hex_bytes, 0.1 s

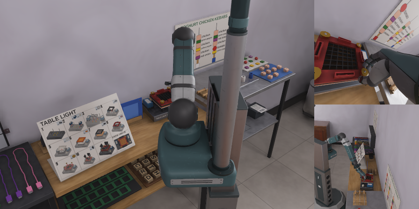R 106 914 1517, -5 100 7, 15 -6 99, 32, tips 15 24 124, 24 70 125, 6 70 125. Base. Camera 1033, -2 54 84, 100 3 0

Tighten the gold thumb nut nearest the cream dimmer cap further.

7F57FA7F97FB72F6D7AB6800800800800800800800800800800800800
